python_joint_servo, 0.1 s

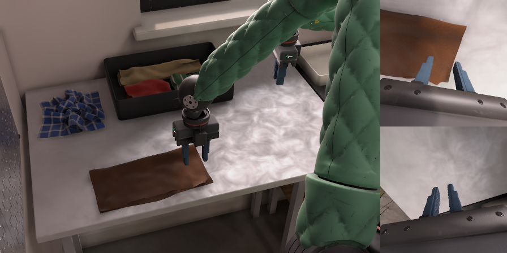R joints 103 12 -92 90 -78 91 -14, 745 167 143, 0 0 -100, 100 3 0, 18. L joints 144 -14 147 129 49 38 -53, 553 424 33, -5 1 -100, 21 -98 -2, 41. Torso joints 549. Camera -356 519 943, 75 -7 -66, -9 -100 0
right.servo_j([1.802, 0.203, -1.601, 1.563, -1.353, 1.585, -0.244])
right.gripper.move(0.018)
left.servo_j([2.511, -0.244, 2.557, 2.251, 0.852, 0.666, -0.927])
left.gripper.move(0.041)
torso.move(0.549)

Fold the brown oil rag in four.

left.servo_j([2.490, -0.252, 2.558, 2.253, 0.891, 0.662, -0.954])
